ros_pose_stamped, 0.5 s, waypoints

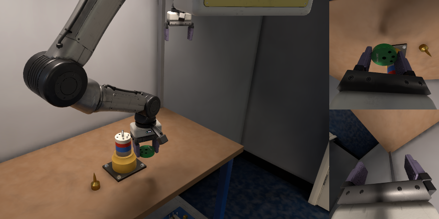R 460 18 438, 0 0 -100, 0 100 0, 94. L 94 227 126, 0 0 -100, -17 98 0, 57. Base. Camera -655 354 647, 87 -22 -43, -24 -97 2
right_pose: {position: {x: 0.4596, y: 0.0183, z: 0.4380}, orientation: {x: 0.000, y: 1.000, z: 0.000, w: 0.000}}
right_gripper: {position: 0.0940}
left_pose: {position: {x: 0.0940, y: 0.2272, z: 0.1260}, orientation: {x: -0.087, y: 0.996, z: -0.002, w: 0.000}}
left_gripper: {position: 0.0572}
base: {forward: 0.0000, left: 0.0000, turn_left: 0.000}

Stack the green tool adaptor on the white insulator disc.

right_pose: {position: {x: 0.4596, y: 0.0185, z: 0.4381}, orientation: {x: 0.000, y: 1.000, z: 0.000, w: 0.000}}
left_pose: {position: {x: 0.1351, y: 0.2656, z: 0.2112}, orientation: {x: -0.531, y: 0.847, z: 0.000, w: 0.000}}
left_gripper: {position: 0.0468}
base: {forward: -0.0001, left: 0.0002, turn_left: 0.000}
